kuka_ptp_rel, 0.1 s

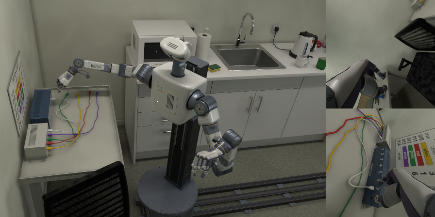R joints -39 57 61 81 90 -60 -85, 349 -753 123, 29 -47 -83, 86 52 0, 15, tips 15 26 124, 15 68 125, 7 43 74, -10 40 66, -21 39 59. L joints 6 32 56 134 70 -97 -43, 399 451 276, 58 22 -78, -73 56 -39, 15, tips 15 -26 124, 15 -69 125, 6 -44 74, -10 -41 66, -22 -39 59. Torso joints 658. Base. Camera 1280 930 1303, -63 -52 -57, -68 73 8

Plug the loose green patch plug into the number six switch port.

R: PTP_REL {A1 -0.81, A2 -0.82, A3 0.66, A4 1.40, A5 -3.29, A6 1.26, A7 5.04}
R: GRIP(15.3)
